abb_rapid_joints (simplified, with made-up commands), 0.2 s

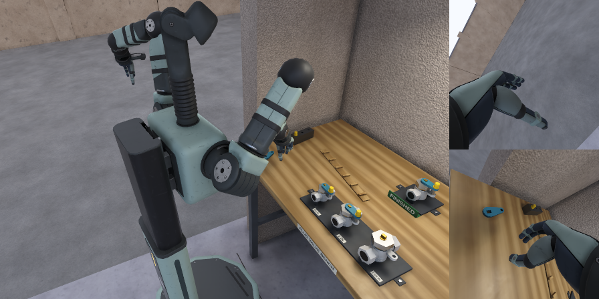R joints 138 -1 37 124 21 19 -8, 436 -5 87, 2 -3 -100, 87 49 0, 36, tips 12 15 104, 20 63 105, 5 64 105, -8 34 56. L joints 167 10 -115 111 -43 -23 -7, 75 630 319, 0 2 -100, -31 -95 -2, 81, tips 13 10 103, 18 -89 104, 3 -89 105, -11 -90 102. Torso joints 719. Base. Camera -239 -703 810, 41 70 -58, 84 -54 -7
T_ROB_R: MoveAbsJ [138.3,-1.0,37.0,124.5,21.0,19.0,-7.8], v10, fine, tool0;
T_ROB_R: g_MoveTo 35.9;
T_ROB_R: Set_thumb [12.3,15.1,104.5];
T_ROB_R: Set_index [19.6,63.4,105.1];
T_ROB_R: Set_middle [5.4,63.9,104.8];
T_ROB_R: Set_ring [-8.5,33.7,56.1];
T_ROB_L: MoveAbsJ [167.1,10.1,-114.8,111.2,-42.6,-22.7,-7.1], v10, fine, tool0;
T_ROB_L: g_MoveTo 80.6;
T_ROB_L: Set_thumb [12.6,10.3,103.3];
T_ROB_L: Set_index [17.7,-89.0,104.3];
T_ROB_L: Set_middle [3.4,-89.5,105.3];
T_ROB_L: Set_ring [-10.6,-90.1,102.1];
Set_torso [718.9];
Set_base [0.0,0.0,0.0];

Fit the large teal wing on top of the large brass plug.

T_ROB_R: MoveAbsJ [133.6,1.5,35.4,118.7,9.7,13.7,-30.6], v150, fine, tool0;
T_ROB_R: g_MoveTo 36.2;
T_ROB_R: Set_thumb [12.2,15.4,104.6];
T_ROB_R: Set_index [19.5,63.5,105.1];
T_ROB_R: Set_middle [5.4,64.0,104.7];
T_ROB_R: Set_ring [-8.5,33.0,55.5];
